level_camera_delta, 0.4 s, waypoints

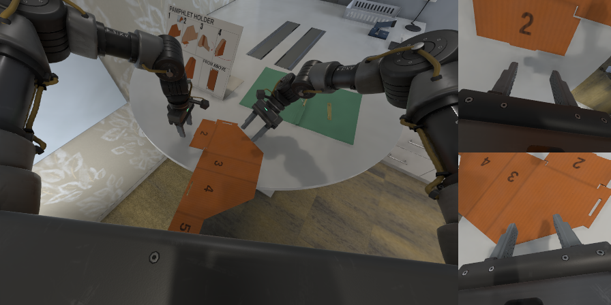R 78 517 426, -62 70 -34, -48 0 88, 61. L -171 522 451, -5 100 1, -28 0 -96, 56. Base. Head 6 57. Camera 1618, 0 84 54, 100 0 0

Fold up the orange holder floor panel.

R499525498500499500500 L504523495500499500500 E501500
